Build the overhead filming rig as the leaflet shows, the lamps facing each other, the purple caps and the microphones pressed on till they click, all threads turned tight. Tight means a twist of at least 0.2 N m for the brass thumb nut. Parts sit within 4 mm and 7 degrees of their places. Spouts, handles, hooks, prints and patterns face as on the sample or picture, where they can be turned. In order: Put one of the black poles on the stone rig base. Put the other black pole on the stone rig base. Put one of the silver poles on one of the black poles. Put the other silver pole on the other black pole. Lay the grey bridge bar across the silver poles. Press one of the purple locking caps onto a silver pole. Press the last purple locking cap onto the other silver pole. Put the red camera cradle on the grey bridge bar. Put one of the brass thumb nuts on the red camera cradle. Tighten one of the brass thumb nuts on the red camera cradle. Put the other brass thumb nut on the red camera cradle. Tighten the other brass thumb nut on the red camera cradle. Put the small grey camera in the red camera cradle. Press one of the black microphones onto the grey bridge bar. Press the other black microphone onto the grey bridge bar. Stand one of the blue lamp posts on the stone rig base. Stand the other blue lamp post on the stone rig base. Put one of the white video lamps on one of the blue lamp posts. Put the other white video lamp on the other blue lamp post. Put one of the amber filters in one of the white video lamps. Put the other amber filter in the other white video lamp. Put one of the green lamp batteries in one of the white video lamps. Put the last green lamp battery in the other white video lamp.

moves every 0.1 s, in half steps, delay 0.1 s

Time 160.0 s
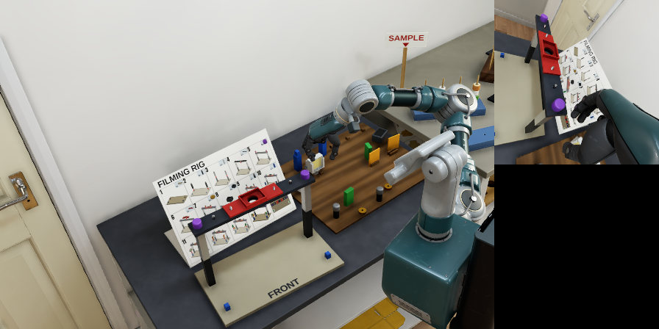C540 R525756555498600501401498514040t515520624i523574626m506574625r490540566l478539560e621736574

R564582528500458498500
R559588525502460500500
R554596520500460500500
R549600517500460500500
R545604516500460500500
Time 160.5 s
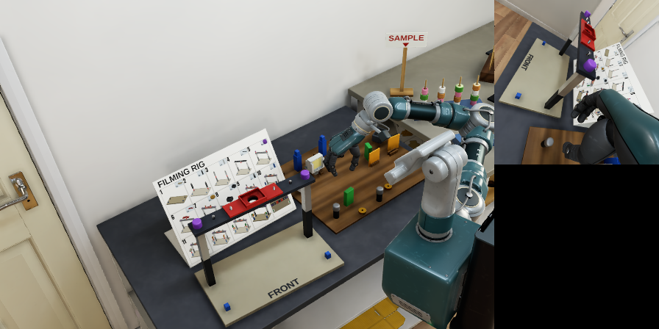C540 R541778562498600500402498479040t515520624i523574626m506574625r490540566l478539560e641753571

R541604517502460500500
R541606517502460500500
R541604515502460500500
R541604515502460500500
R536598512502460500500
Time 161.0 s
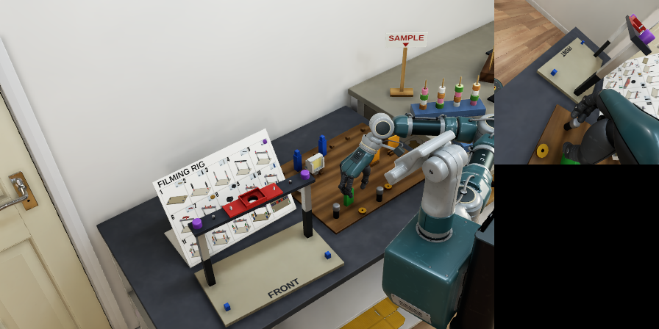C540 R551805567499600501415499447040t515520624i523574626m506574625r490540566l478539560e650760566

R527580510500464500500
R518560506500472500500e491502506
R511540502500482500500
R504528499
R501514498502496500500
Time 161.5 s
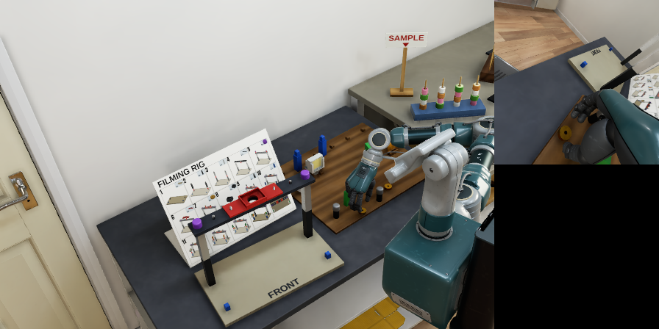C540 R557822569499600500431499428040t515520624i523574626m506574625r490540566l478539560e649762567

hold
hold
R500498498
hold
R500506498500502500500t500501500i500499500m500499500
R500516498
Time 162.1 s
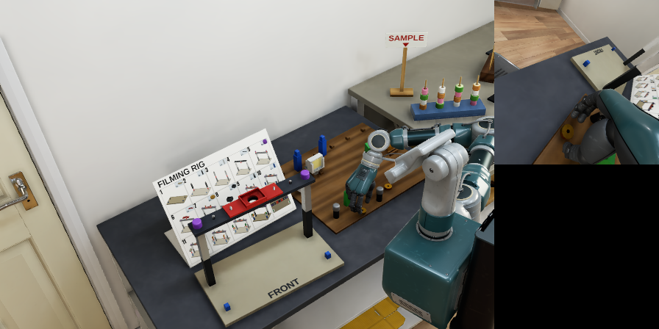C540 R557823569499600501431500427040t515520624i523574626m506574625r490540566l478539560e648762567

R500524498t500506500i500493500m500495500
R500522498t500511500i500488500m500489500
R499516496t500512500i500486500m500488500
Rt500511500i500493499m500488500
Rt500499500i500498499m500495500
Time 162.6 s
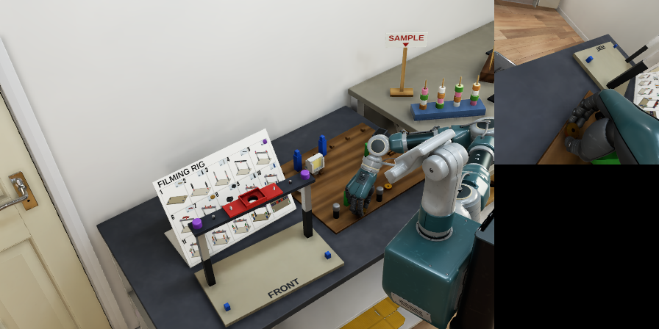C540 R557828569499600501431500428019t515529625i524563626m506563626r490540566l478539560e648763567

Rt501505498i500495498m500499499
Rt501512496i499492498m500497497r500500498l501500498
Rt502517495i499490498m499495497r500500497
R501500498t501513497i499492498m500495498l501500497
Rt502512497r500500497
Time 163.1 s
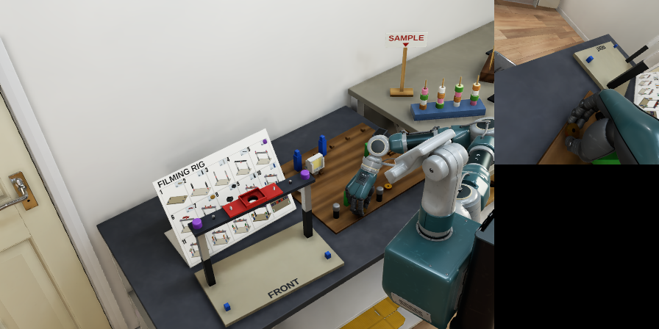C540 R557828569499600501431500428017t515529624i524561626m506562625r490540564l479540558e647763567

Rm500495498r500500497l501500498
R500496498t502513497l501500498
R500474498i498492498r500500497l500500498
R497446497t502513496l500500498
R490418486500498500500t502514496i498492497r500501497l500500498
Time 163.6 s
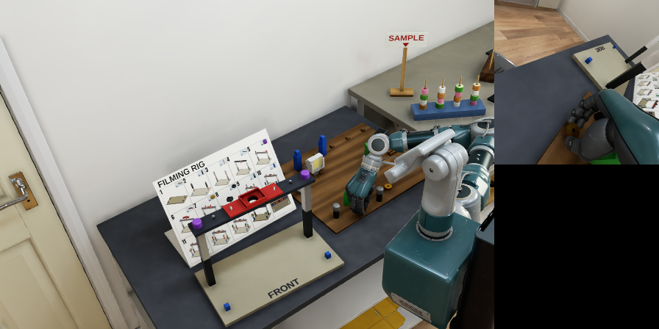C540 R557825569499600501431500428017t515529624i525561626m506562625r490540560l479540554e648763567

R481402474500494500500i498491497m500494498l500501498
R470394462500494500500t502515496r500501498l500501498
R463394455500494500500t503517495i498490497m500493497r500501498
R457398449500494500500l500501499
R454400445500494500500r499501499
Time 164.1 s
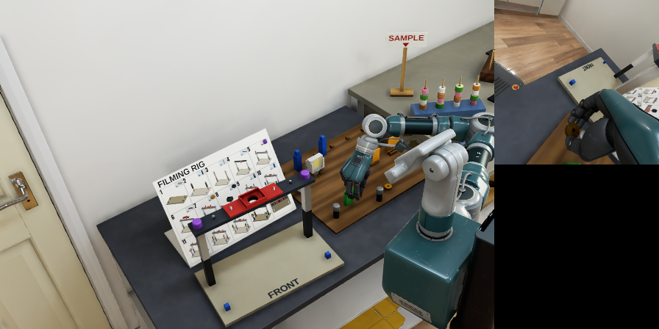C540 R551801562499600501434500425017t515530624i525561626m506562625r490541557l478541552e645760569

R452402444500496500500r499502499e447458521
R450404444498496500500
R445404443500496500500
R441408444498494500500
R434414446500494500500
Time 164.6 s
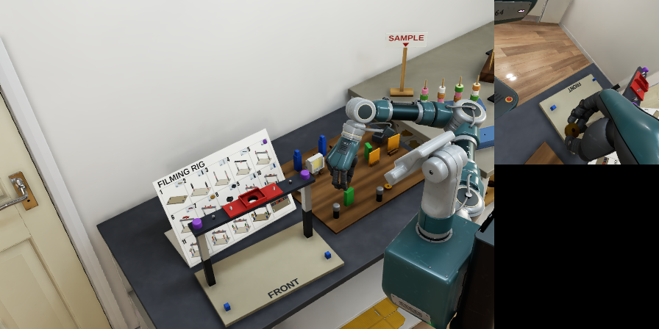C540 R538777548499600501437500422017t516530624i525561626m506562625r490543556l478541551e630751575

R426420448500494500500e408448510
R418426450500496500500e402446503
R411432453500496500500e403450496
R403442457499496502500e395458490
R398450461500494502500e393460482
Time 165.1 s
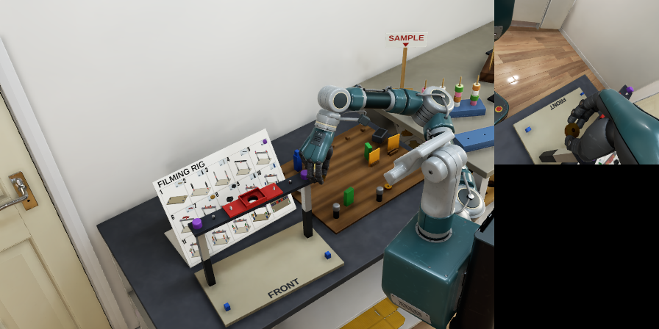C540 R518758536499600500441500419017t516530624i525561626m506562625r490543556l478541551e606738576

R393458464e389466475
R389466465500496500500e389470467
R387474465498496500500e390478460
R385482468500496502500e390482452
R385494468500496502500i497489496e393494447
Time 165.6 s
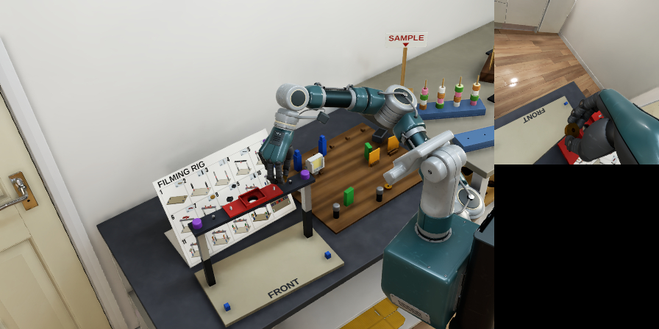C540 R490748527499600499444499417017t516530624i525561626m506562625r490543556l478541551e577729569

R386506470500496502500e393502441
R386520472e396510436
R391528473500498502500e403514431
R412530476
R436528482
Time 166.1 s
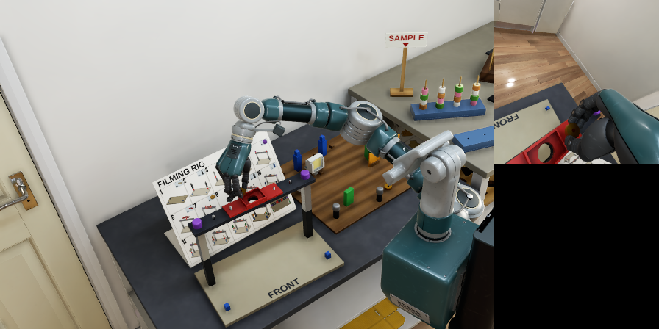C540 R462752520499600499447498415017t516530624i524561626m506562625r490543556l478541551e551729553

R467528491
R489528496
R500520500
hold
hold
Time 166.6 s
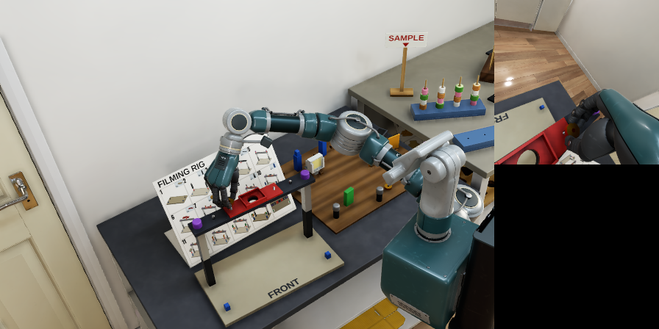C540 R455758519499600499447498415017t516530624i524561626m506562625r490543556l478541551e543733548

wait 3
R503504495501500498500
R503508493501500494500
R503510493
R501510496
R501510498
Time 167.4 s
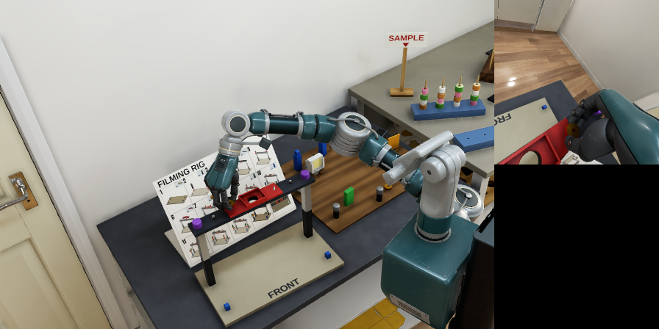C540 R455760518501600499447500415017t516530624i524561626m506562625r490543556l478541551e543733547

R501510498
hold
Rt501517495m500494498
R501500498
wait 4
R501502496
hold
hold
hold
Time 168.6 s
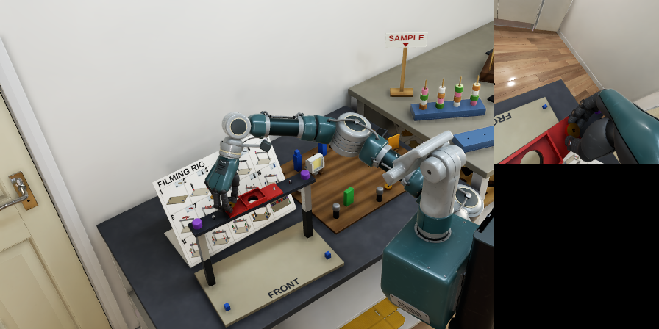C540 R456761518501600499447500415017t515530624i524561626m506562625r490543556l478541551e543735548

R501502498502528501500t501509498i499495499m500497499
R501500498503558503500t500501500i500499500m500499500e550470535
R504500499503586503500t501500500i500501500m500501500
R501502498502602501500t501500500e563416506
R501502496500608502500
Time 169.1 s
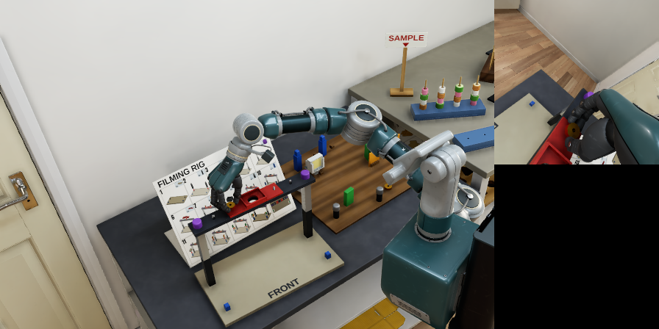C540 R456761518500600500416500445020t514528625i524563626m507563625r490543556l478541551e551729553

R501500496500608502500m500499500e536390442
R501498496500608502500i500498500
R500498498500612500500t501502500i500499500m500498500
R500500498500614500500m500497499e472446402
R500500498500616500500t501502499m500496498e449488424
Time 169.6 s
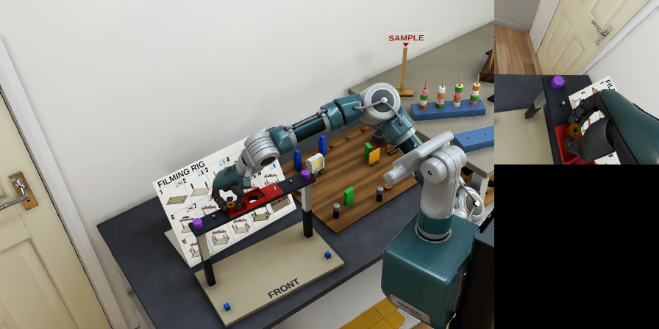C540 R456762518500600500406500535021t515527625i524563626m507564626r490543556l478541551e558704538

R500500498502618500500t501503499e428530447
R500500498500618500500e414560459
R499500496500608500500m499496499e413576463
R501500496500590500500t500502499i500501500m499498499e424576467
R503500495500560498500t501496499i500508499m499504499r500499501l500499501e447560478
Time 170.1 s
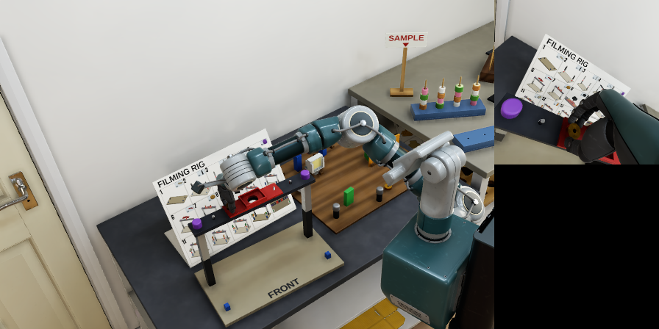C540 R455762518499600500476500597020t515528624i524562626m506563625r490543556l478541551e542710524

R503500497500528498500t501495499i500509499m500506499r500499502l500499504
R503500497500502498500t501494500m500507500r500498506l500499503e490524509
R505500497500486500500t499498500i499502500r500499504l501499506e497518523
R503500497500466500500t499500501m500502501l501499504e511518547
R503498497500442500500r500498503l501499504
